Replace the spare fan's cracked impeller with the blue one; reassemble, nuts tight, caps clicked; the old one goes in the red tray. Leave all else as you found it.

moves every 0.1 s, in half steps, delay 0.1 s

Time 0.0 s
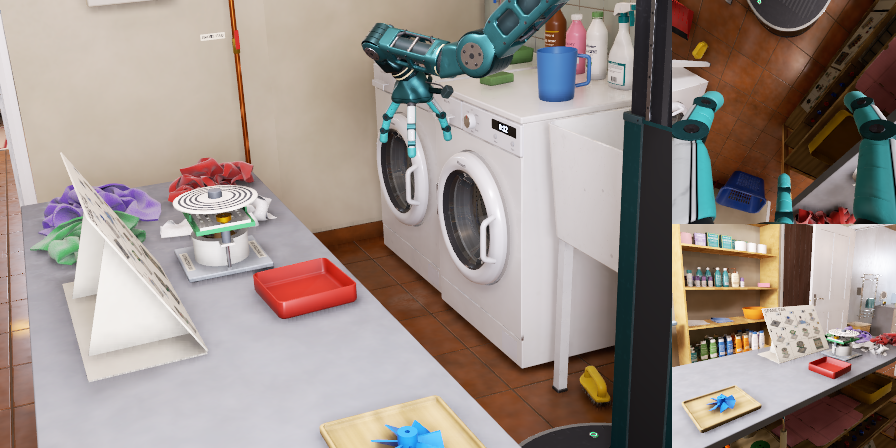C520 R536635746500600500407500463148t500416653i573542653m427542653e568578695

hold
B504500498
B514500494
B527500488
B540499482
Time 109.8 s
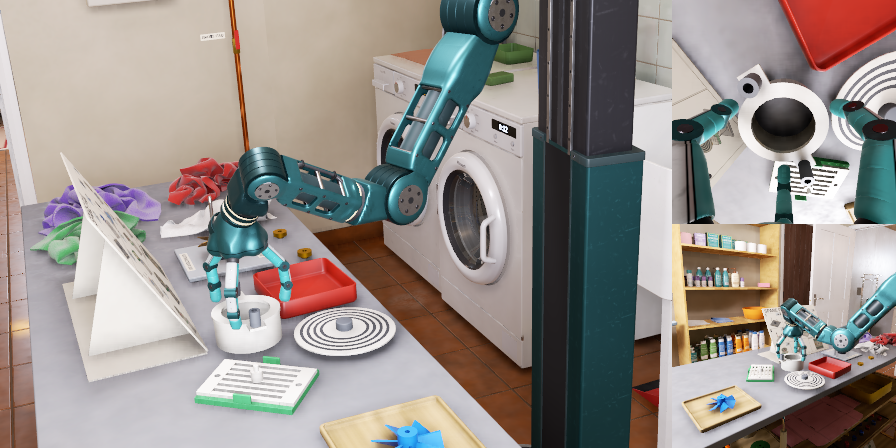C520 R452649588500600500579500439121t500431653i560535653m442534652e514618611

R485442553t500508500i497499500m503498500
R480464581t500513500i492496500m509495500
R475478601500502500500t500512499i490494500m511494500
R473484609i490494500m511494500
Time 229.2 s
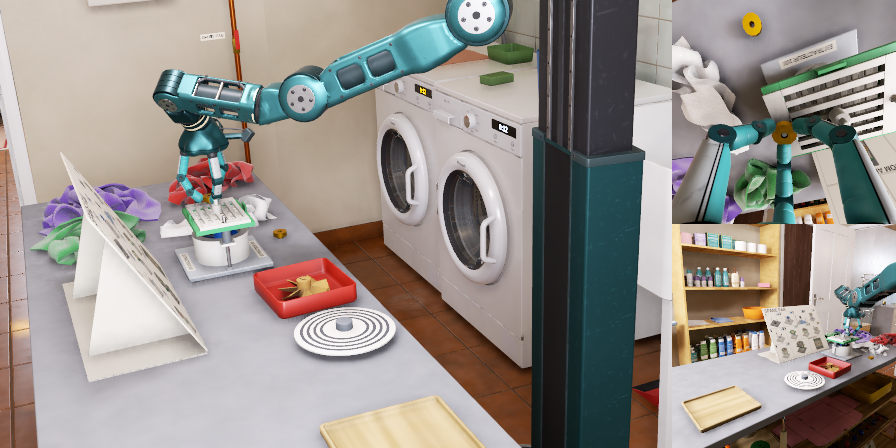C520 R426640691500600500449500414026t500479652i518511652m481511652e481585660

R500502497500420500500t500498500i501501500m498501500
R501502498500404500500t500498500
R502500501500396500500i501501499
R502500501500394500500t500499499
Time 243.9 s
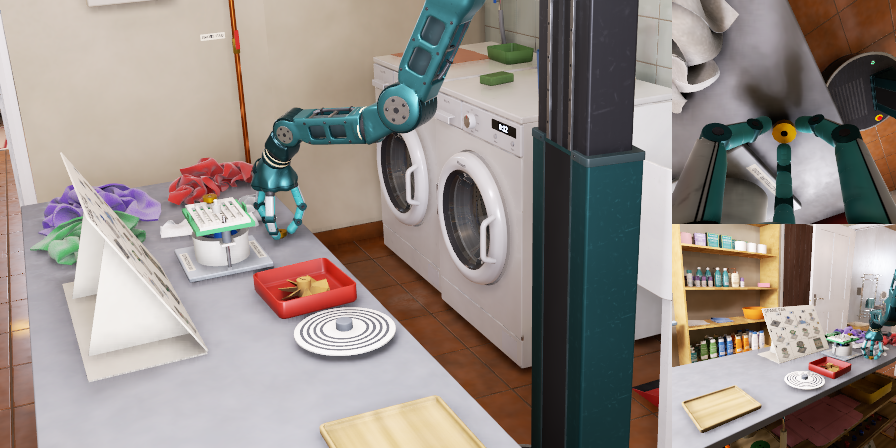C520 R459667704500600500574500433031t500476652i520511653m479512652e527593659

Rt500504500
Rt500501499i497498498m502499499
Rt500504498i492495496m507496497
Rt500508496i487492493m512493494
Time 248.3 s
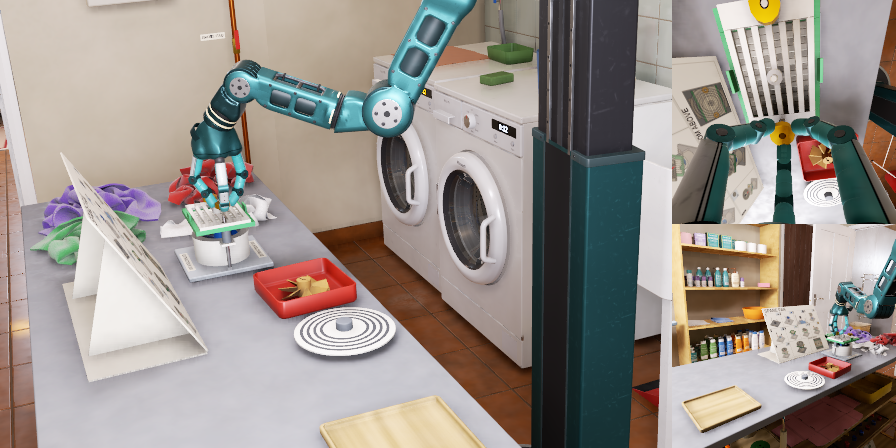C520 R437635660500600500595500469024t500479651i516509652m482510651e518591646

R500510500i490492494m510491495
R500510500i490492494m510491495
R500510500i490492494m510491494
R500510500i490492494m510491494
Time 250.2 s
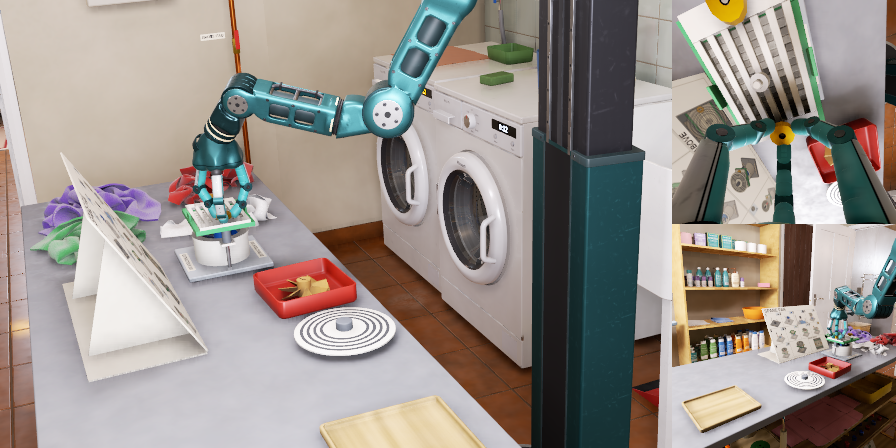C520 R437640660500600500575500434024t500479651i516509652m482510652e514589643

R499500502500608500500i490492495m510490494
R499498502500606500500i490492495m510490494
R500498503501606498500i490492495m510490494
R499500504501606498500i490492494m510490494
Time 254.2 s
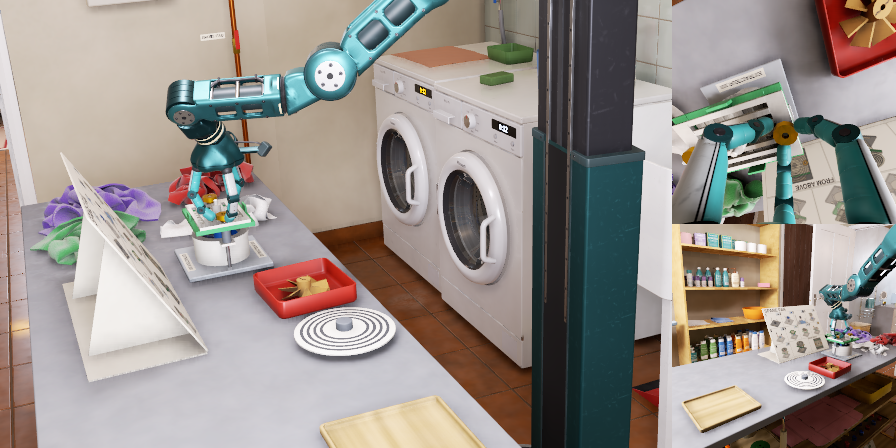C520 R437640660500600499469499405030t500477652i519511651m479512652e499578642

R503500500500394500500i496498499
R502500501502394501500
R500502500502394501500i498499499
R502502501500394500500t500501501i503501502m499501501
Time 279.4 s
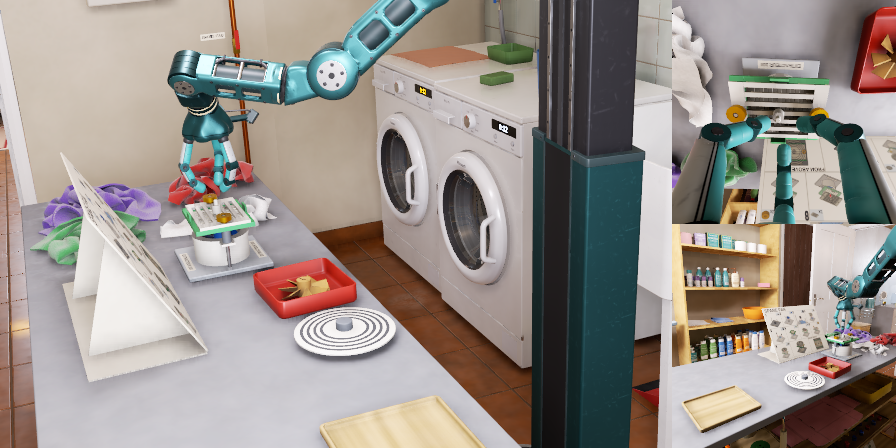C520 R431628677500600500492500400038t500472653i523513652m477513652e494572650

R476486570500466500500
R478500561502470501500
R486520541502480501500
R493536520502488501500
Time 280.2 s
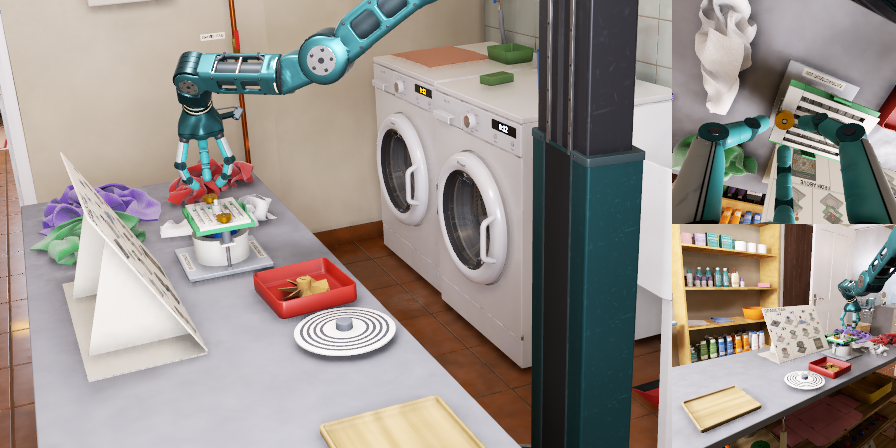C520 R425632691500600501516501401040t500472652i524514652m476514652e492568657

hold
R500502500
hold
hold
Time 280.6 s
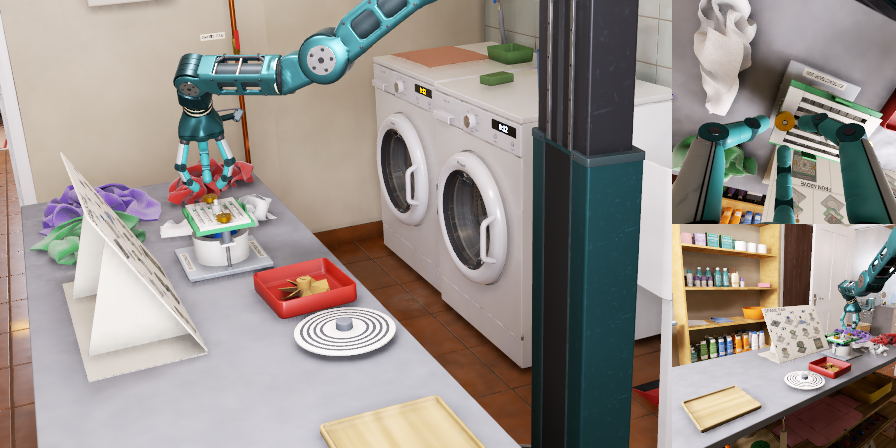C520 R426633691500600501516501401040t500472652i524514652m476514652e492568657

hold
R501502498500490500500t500501500i499499500m502499500
R501506498500480500500t500506498i492496497m508496497
R502508501500474500500t500501500i498499500m502499500
R502508501500470500500t500506498i492495497m508495497
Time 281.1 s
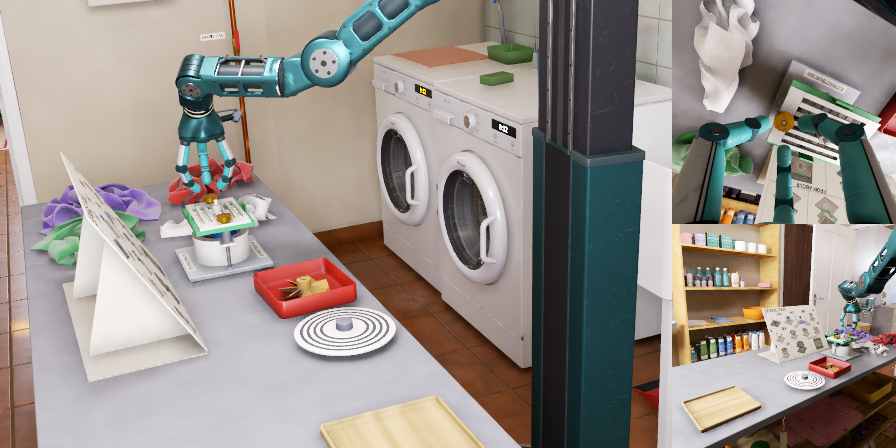C520 R426634691500600501525501403033t500475651i521512651m479512651e494571657

R500510500500468500500t500499502i503502502m497502502
R500514500500468500500t500499501
R500518500499472502500m495503502
R501522498499478502500
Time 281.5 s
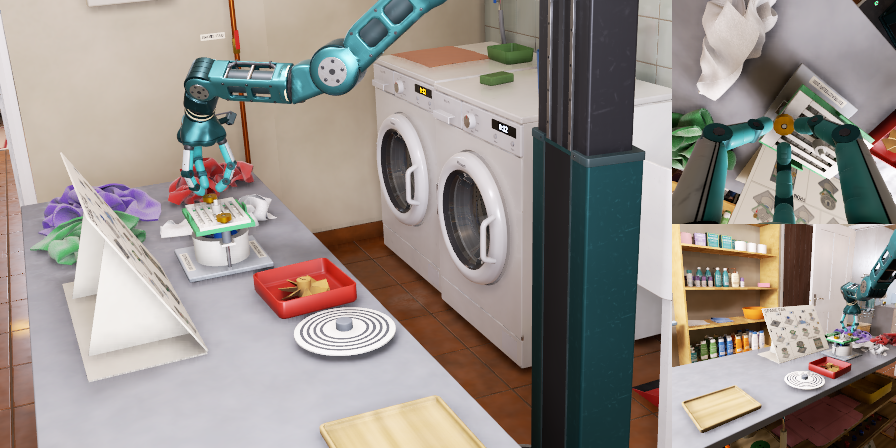C520 R426636691500600501548500412034t500475652i522512652m479512652e498574657

R500520500500488500500
R500516500500490500500
R500508500500472500500
R500504500500448500500
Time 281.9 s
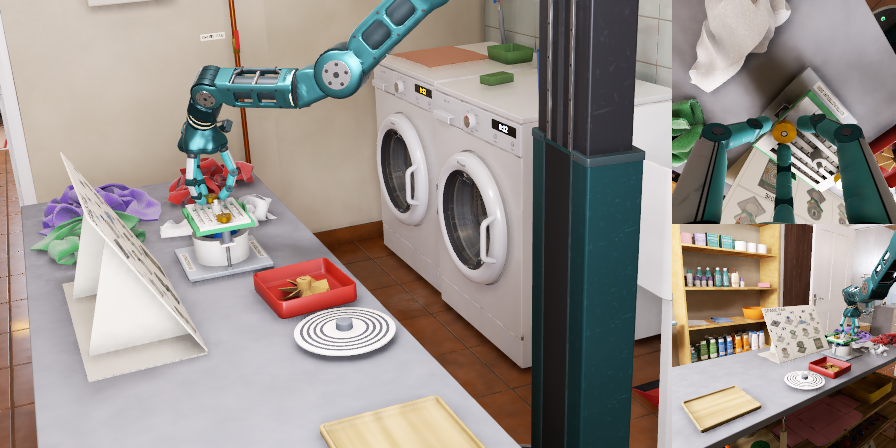C520 R426640691500600500558500419036t500474652i523513653m477513653e499576658

R502500501500436500500
R502498501500438500500
R500500500499462502500
R500500500499486502500
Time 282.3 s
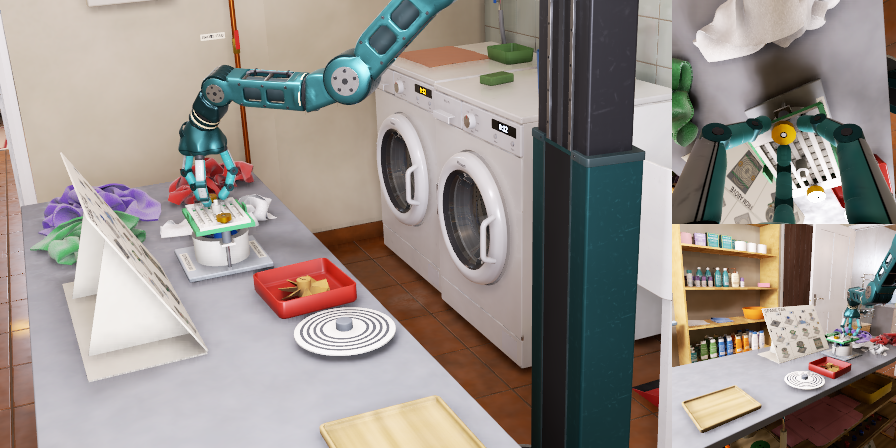C520 R426640691500600501587500451036t500474652i523513653m477513653e503579660

R500500500
Rt500503500i497498500m503498500
Rt500505500i495497500m505497500
hold
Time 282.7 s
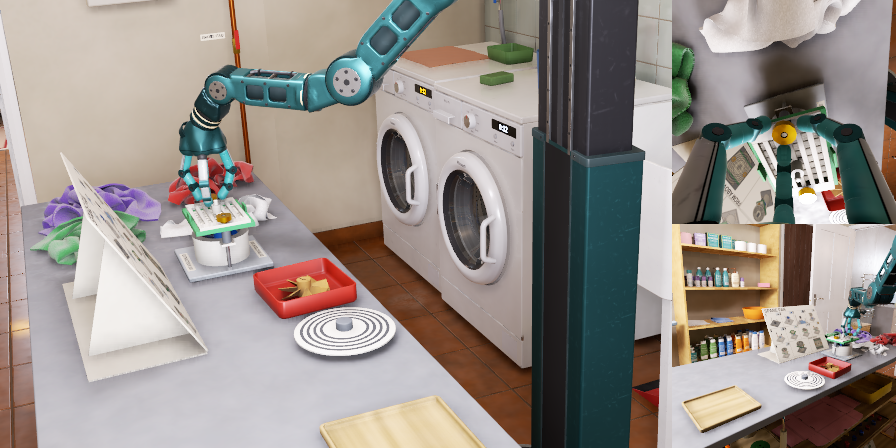C520 R426641691500600500588500453034t500475652i522513653m478513653e504579660

Rt500501500i498499500m501499500
Rt500505498i494496497m506497497
Rt500509496i489493494m511494494
R500500500500506500500t500507497i491495495m509495496
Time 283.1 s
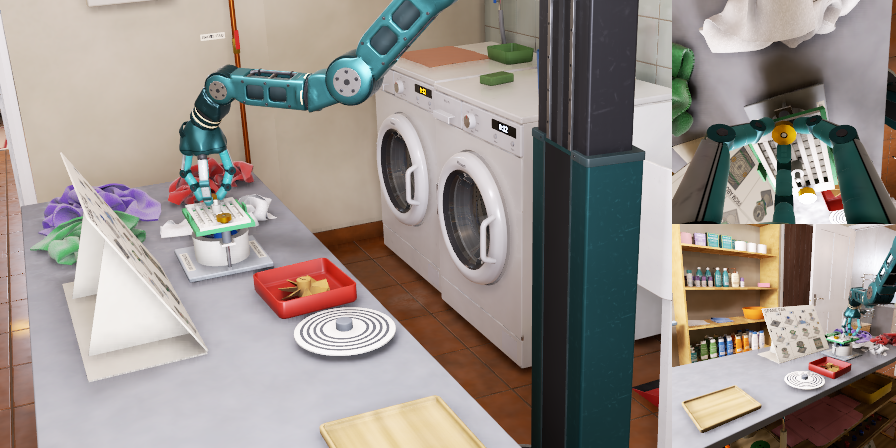C520 R426641691500600500588500453025t500479652i518510652m482510652e504579660

R500500500500538500500t500507497i490494495m509495496
R501498498500572500500t500508497i489493495m511494495
R500498497501584498500t500510496i487492493m513492493
R498498499501578498500t500508497i490494495m511494495
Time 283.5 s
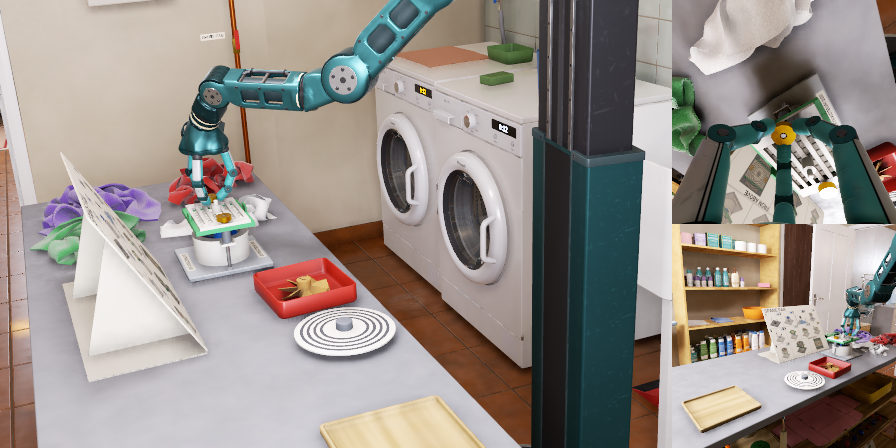C520 R426641691500600500560500420024t500480652i517510652m482510652e499576658

R498498499502554501500t500502499i497498499m504498499
Rt500499500i501500500m499500500
R498498499500472500500t500498500i501501500m499501500
R498500499500428497500t500498500i501501500m498501500
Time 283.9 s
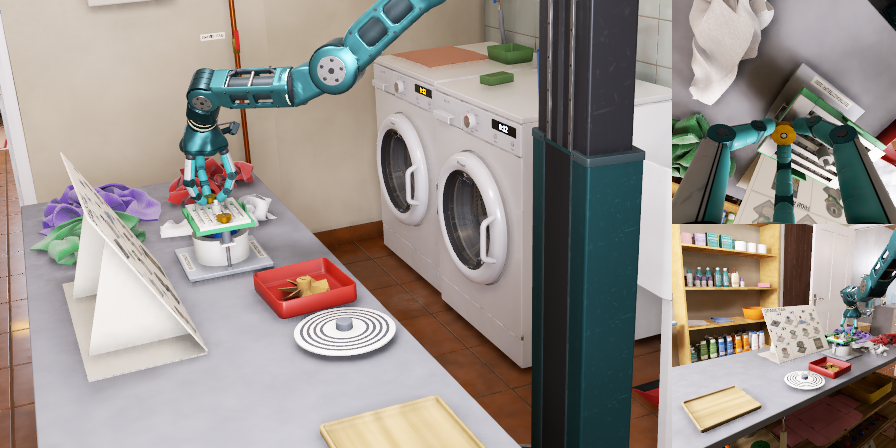C520 R426640691500600500548500412027t500478652i519511652m481511652e497574657

R501500498500410497500t500498500i501501500m498501500
R502500501500414500500i501501500
R500500503500446503500
hold
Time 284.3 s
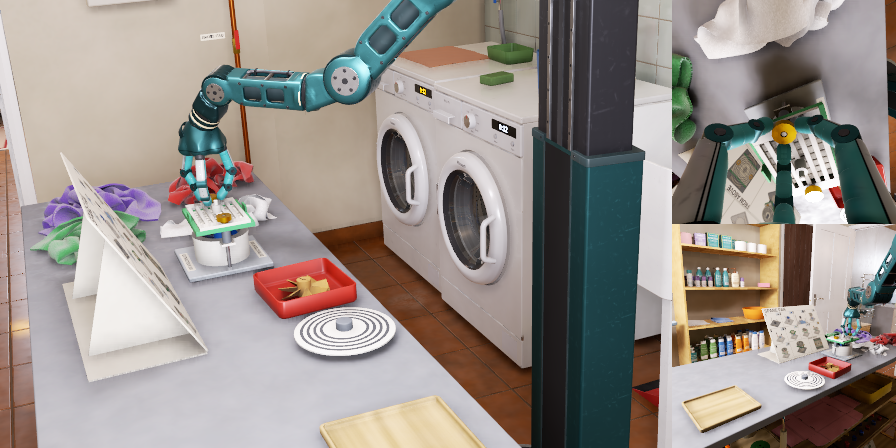C520 R426640691500600501588500452031t500476652i520512652m480512652e503579660

R500500500t500499500i501501500m499501500
R500500500500500500500t500502500i498499500m501499500
Rt500504500i496498500m503498500
hold
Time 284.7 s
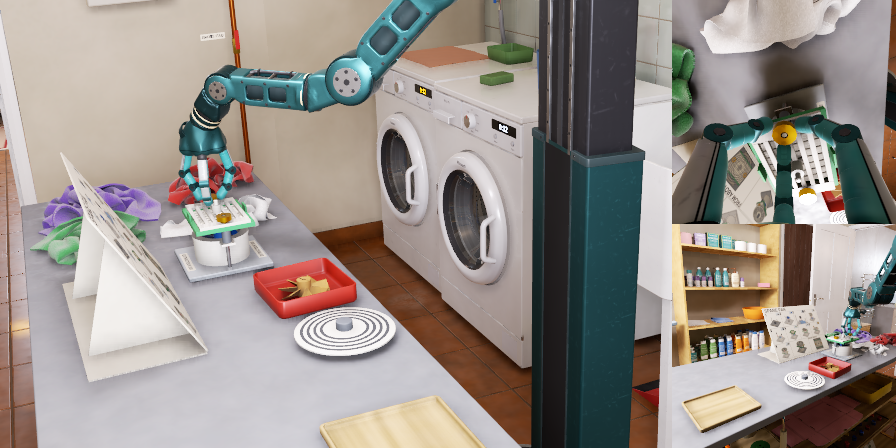C520 R426641691500600501588501453029t500478652i520511652m480511652e503579660

Rt500499500i499499499m501500500
Rt500502499i494497497m505497498
Rt500507497i488493494m511494495
R498500499500506500500t500512495i484491492m515491492
R498500499500538500500t500508497i488493494m511493494
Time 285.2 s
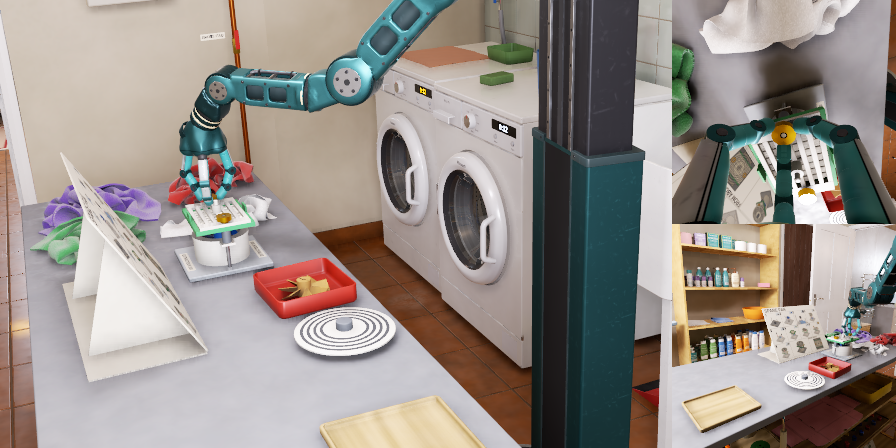C520 R426641691500600501588500452025t500480651i518510652m482510652e503579660

R498500499500572500500
R498500499500584500500t500509496i487493493m512493493
R500498500500580500500t500508497i490494495m510494495
R499498502500554500500t500503499i496498499m503498499
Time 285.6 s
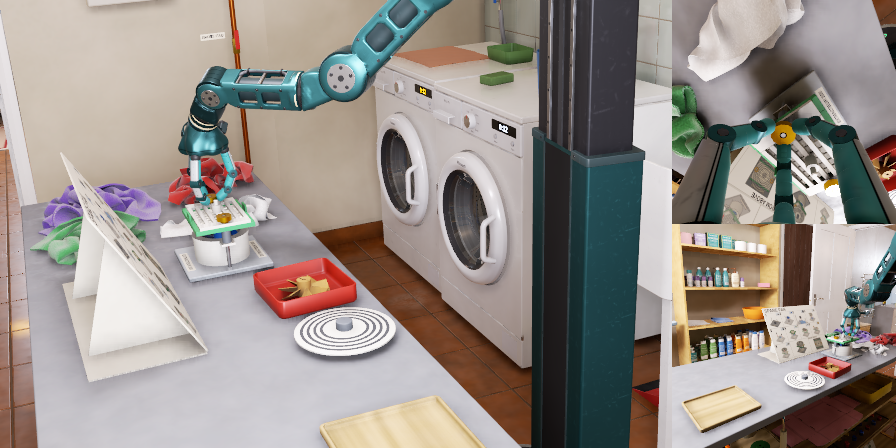C520 R426641691500600500554500416024t500479652i517510651m483510651e498574657

Rt500499500i501500500m499500500
R500498500501472498500i501501500m499501500
R500500500501430498500t500498500i501501500m498501500
R502500501500410500500t500498500i501501500m498501500
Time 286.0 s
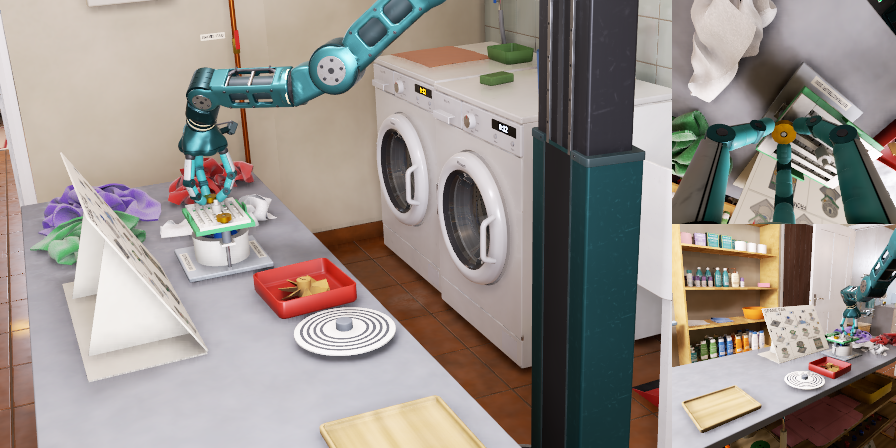C520 R426641690501600500555500416027t500478652i519511652m481511652e499576658

R502500501499414502500
R499500502500446503500
R499500502502480501500i501501500
Rt500499500i502501500m499501500
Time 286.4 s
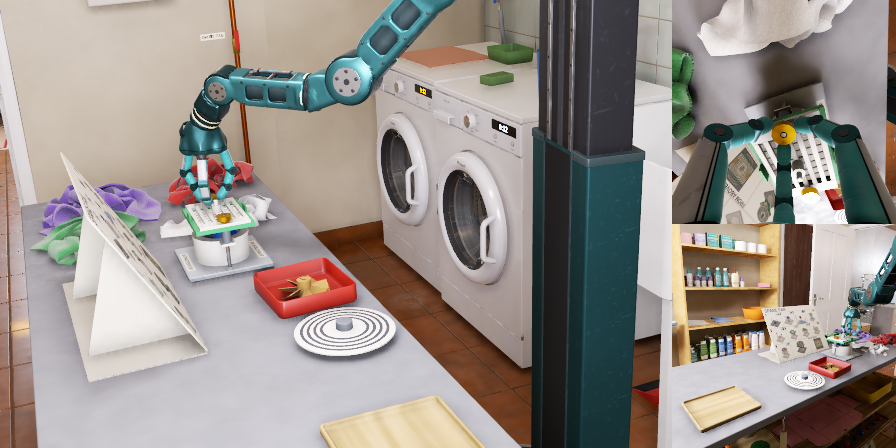C520 R426640691499600501588501453031t500476652i520511652m480512652e504579660

Rt500502501i498499501m501499501
Rt500504501i496498501m503498501
Rt500504500i496498500
Ri497498498m503499499
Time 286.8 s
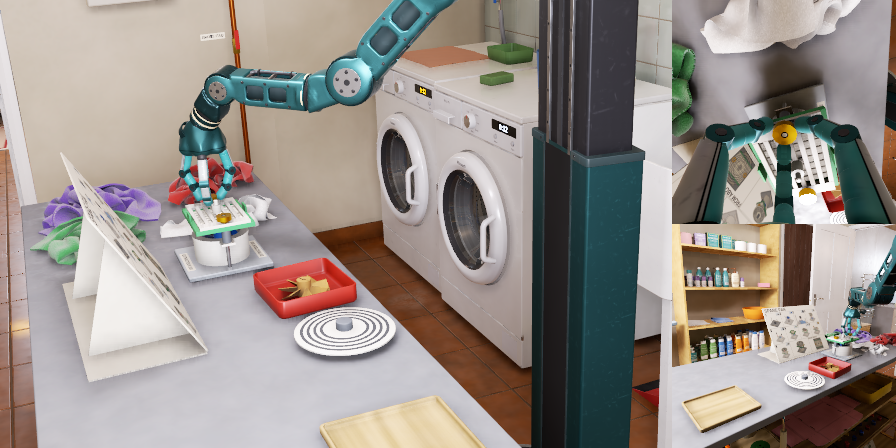C520 R426640691500600501588501453028t500478653i519511653m481511653e504579660

R500500500498506499500t500505497i492495496m507496496
R500500500498538499500t500506497m508496496
R500500500500572500500t500508496i490494495m509495495
R501500498500584500500t500509496i488493494m511493495
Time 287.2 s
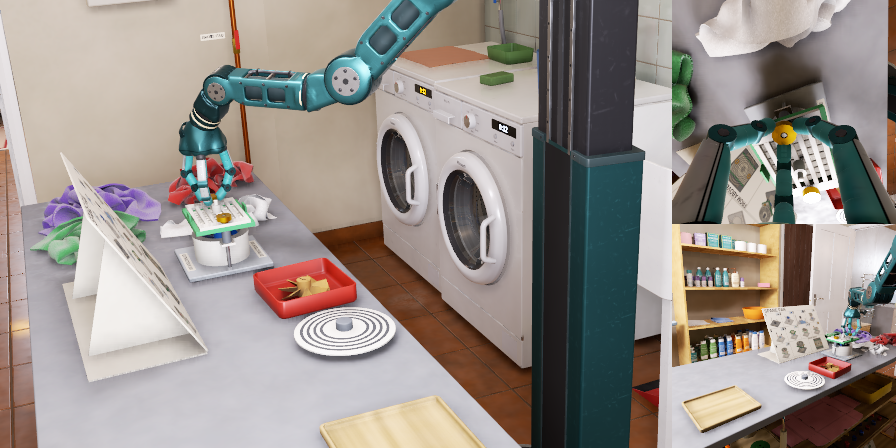C520 R426641691500600500578500437025t500479652i518510652m482510652e501577659

R501498498500578500500t500511495i485491492m514492493
R498498499503548500500t500512495i484491492m516491492
R497498500503518500500t500514494i483490491m517490491
hold
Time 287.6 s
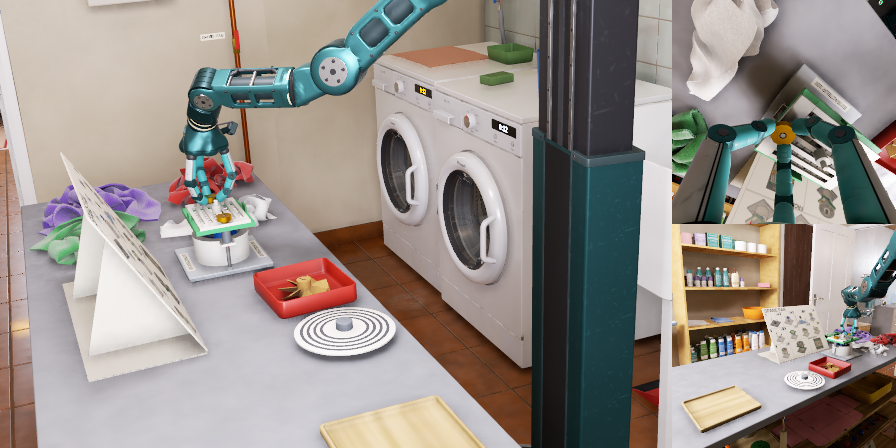C520 R426641691500600501542500409023t500480652i517510652m483510651e496573657

hold
R499498502500506500500t500511495i487492493m512493493
R499496502500510500500t500504498i496497498m504497498
R500484500500508500500t500499500i501500500m499500500
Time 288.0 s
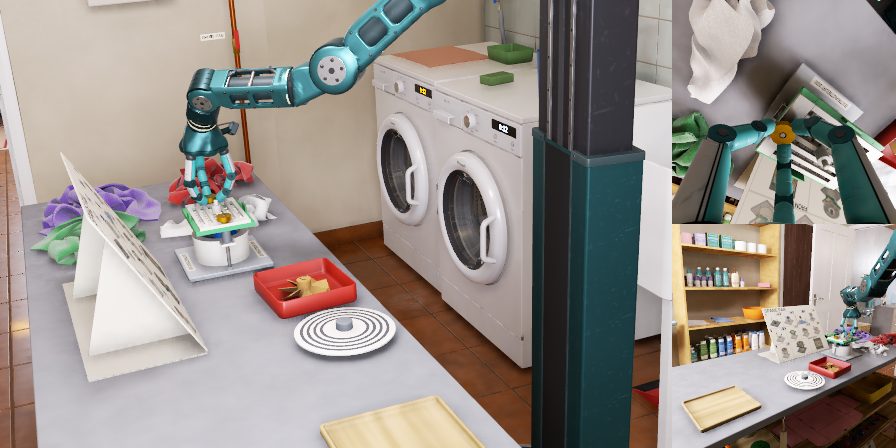C520 R426641691500600500539500408023t500479652i516509652m483510651e496572657

R502468494
R515460473500498500500t500499500i501500500
R535466448498494499500t500496500i505503500m496502500
R550480424498492499500t500493501i508505501m493504501
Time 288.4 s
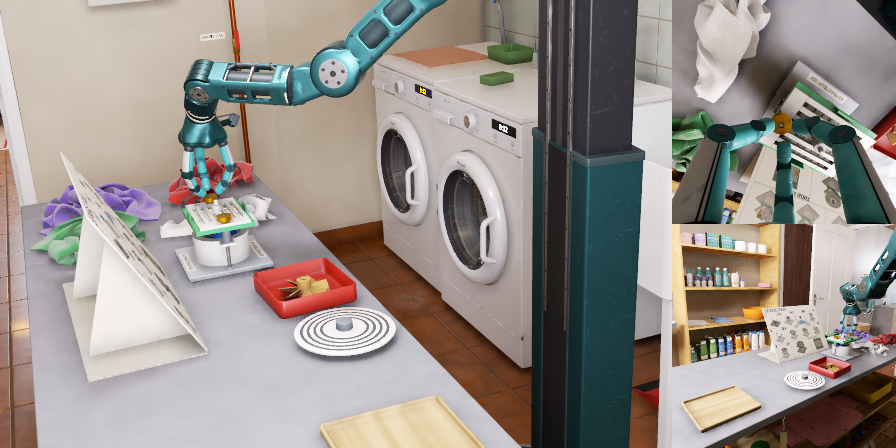C520 R428634687500600501538501408025t500478652i517510652m482510651e501578654

R558496410500492500500m493504501
R560508404500492497500t500496500
R559514405500490497500
R561516407500490497500
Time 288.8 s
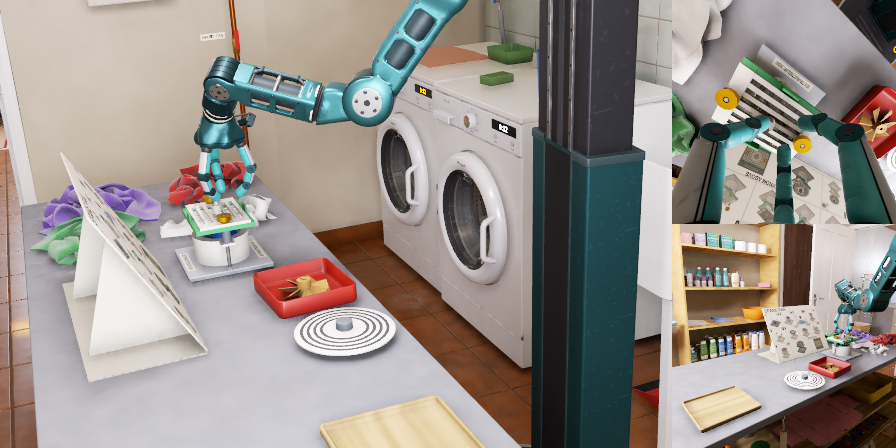C520 R440633668499600501544501410040t500471652i525514653m476514652e514589644

R562518405498490499500
R561516407498490499500
R561516407498492499500
R558516407498492499500
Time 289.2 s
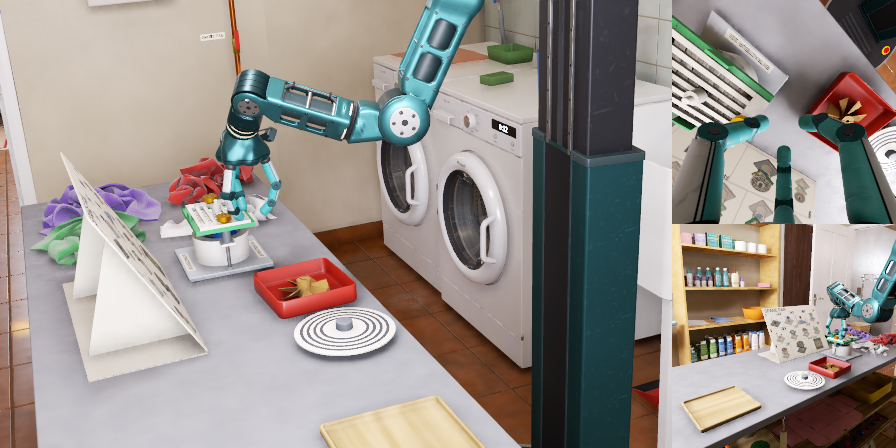C520 R453636647499600501550501413041t500471652i525514653m475514652e527596637

R558516407498490499500
R558514407498490499500
R559514408498492499500
R559514408498492499500
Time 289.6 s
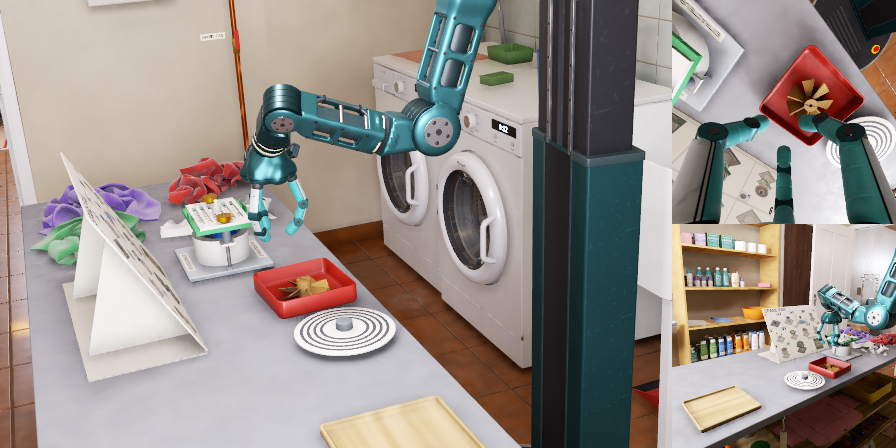C520 R466640627499600501556501417041t500471652i525514653m475514652e537598633

R558516407498490499500
R558514407498490499500
R558514407500492497500
R558516407500492497500
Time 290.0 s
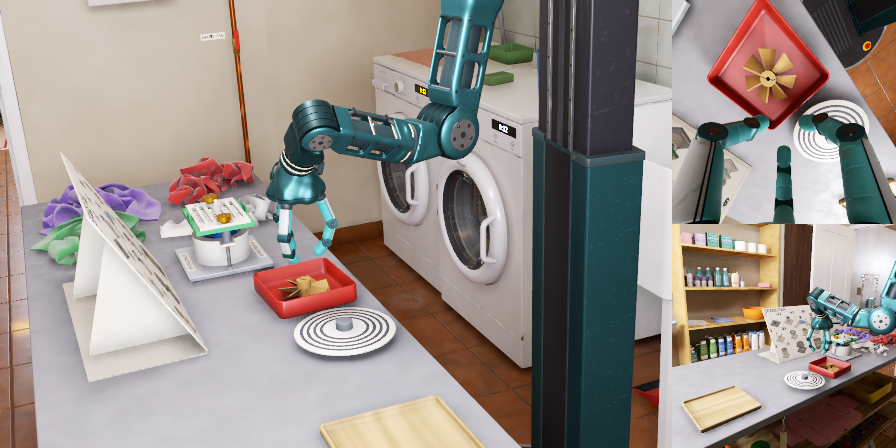C520 R479643606499600501561501421041t500471652i525514653m475514652e542599629

R556518408498492499500
R550526419498492499500
R541536435498492499500
R523540462
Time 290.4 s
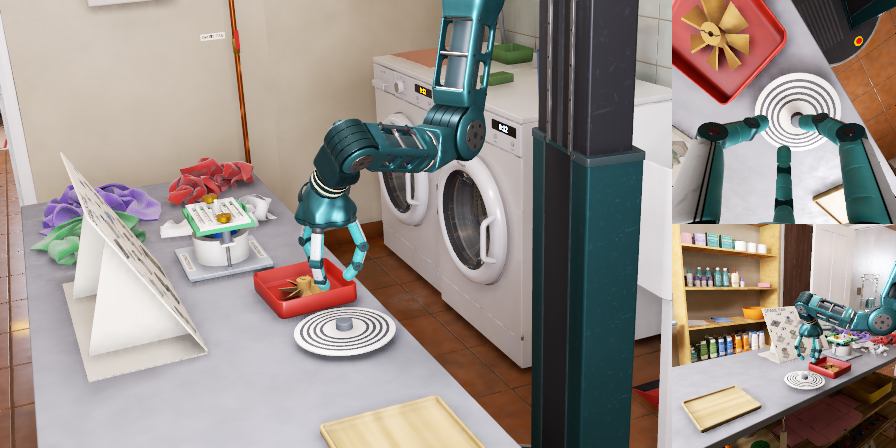C520 R490648588499600501566501425041t500471652i525514653m475514652e544598624

R508536485
R500524497
R500512500
R500506500
